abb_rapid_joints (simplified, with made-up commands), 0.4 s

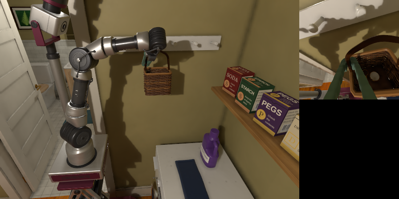R joints 131 -13 120 74 62 110 -87, 432 217 740, -15 75 -65, 99 9 -12, 6. Torso joints 369. Camera 371 -710 1048, 8 86 -51, 100 -9 0
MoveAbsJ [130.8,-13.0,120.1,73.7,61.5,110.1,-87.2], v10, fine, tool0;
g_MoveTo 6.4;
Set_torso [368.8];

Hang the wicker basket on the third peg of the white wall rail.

MoveAbsJ [131.5,-13.6,125.5,62.3,65.4,110.8,-74.8], v200, fine, tool0;
g_MoveTo 0.0;
